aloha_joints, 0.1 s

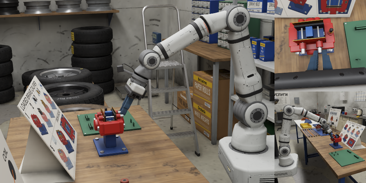R joints -12 8 110 0 33 0, 592 110 127, 48 10 -87, 20 -98 0, 10. Torso joints 368. Base. Camera 562 1529 589, -2 -96 -26, -100 3 -3
[-0.203, 0.133, 1.927, -0.002, 0.569, 0.000, 0.09, 0.368, 0.000, 0.000, 0.000]

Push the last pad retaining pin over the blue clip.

[-0.203, 0.152, 1.909, -0.003, 0.558, 0.001, 0.00, 0.368, 0.000, 0.000, 0.000]
